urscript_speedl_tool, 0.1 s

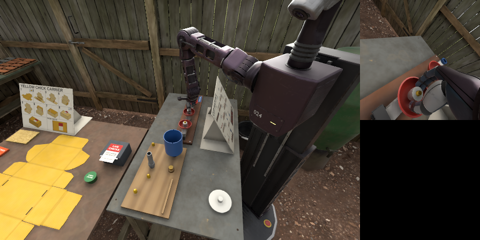R 43 658 868, 1 99 -14, -6 14 99, 30, tips 13 18 105, 20 61 105, 6 60 106, -8 34 55, -18 33 50. Base. Camera 758, -2 65 76, 100 3 0

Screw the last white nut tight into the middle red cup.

speedl(in_tool([0.000, 0.000, 0.000, 0.00, 0.04, 0.24]), a=5)
rq_move(185)
set_thumb([0.000, 0.015, 0.000])
set_index([0.000, -0.018, 0.000])
set_middle([0.000, -0.018, 0.000])
set_ring([0.000, 0.000, 0.000])
set_little([0.000, 0.000, 0.000])
set_base([0.000, 0.000, 0.00])
